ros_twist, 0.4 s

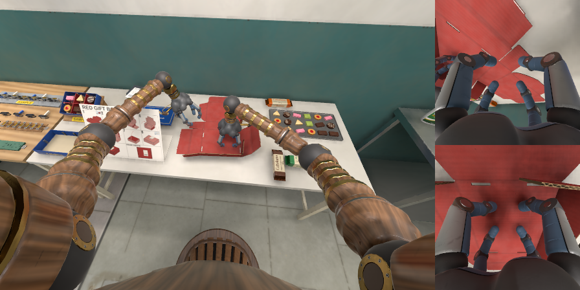R 710 -9 874, -1 0 -100, -74 67 0, 70, tips 0 -44 179, 45 0 179, 0 45 179, -45 0 179. L 818 228 936, 0 -39 -92, 1 92 -39, 71, tips 0 45 179, 45 0 179, 0 -45 179, -45 0 179. Base. Head 5 55. Camera 111 7 1683, 57 5 -82, 9 -100 0

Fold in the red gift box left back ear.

right_twist: {linear: {x: -0.002, y: -0.001, z: -0.039}, angular: {x: 0.00, y: 0.00, z: 0.00}}
right_gripper: {position: 0.070}
right_thumb: {thumb_x: 0.000, thumb_y: 0.000, thumb_z: 0.000}
right_index: {index_x: 0.000, index_y: 0.000, index_z: 0.000}
right_middle: {middle_x: 0.000, middle_y: 0.000, middle_z: 0.000}
right_ring: {ring_x: 0.000, ring_y: 0.000, ring_z: 0.000}
left_twist: {linear: {x: 0.011, y: 0.018, z: -0.063}, angular: {x: -0.08, y: 0.02, z: 0.12}}
left_gripper: {position: 0.070}
left_thumb: {thumb_x: 0.000, thumb_y: 0.000, thumb_z: 0.000}
left_index: {index_x: 0.000, index_y: 0.000, index_z: 0.000}
left_middle: {middle_x: 0.000, middle_y: 0.000, middle_z: 0.000}
left_ring: {ring_x: 0.000, ring_y: 0.000, ring_z: 0.000}
cmd_vel: {linear: {x: 0.000, y: 0.000}, angular: {z: 0.000}}
head: {pan: 0.00, tilt: 0.00}
